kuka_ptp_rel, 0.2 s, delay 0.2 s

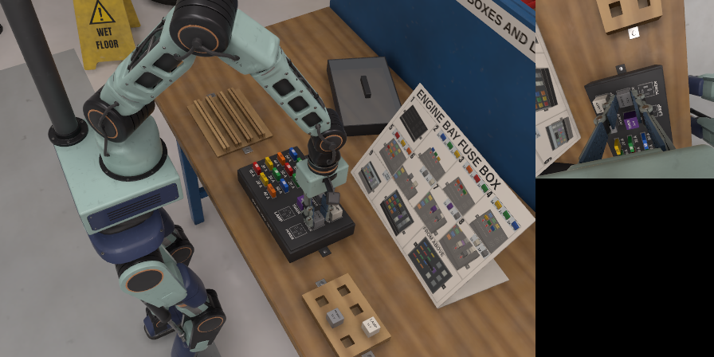R joints 56 34 23 119 -25 32 -105, 367 -246 83, 0 0 -100, -100 -1 0, 30. Torso joints 427. Base. Camera -72 -873 1156, 28 56 -78, 89 -45 -1

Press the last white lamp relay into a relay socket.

PTP_REL {A1 0.46, A2 -0.83, A3 0.56, A4 0.06, A5 0.53, A6 0.75, A7 -0.43}
GRIP(41.8)
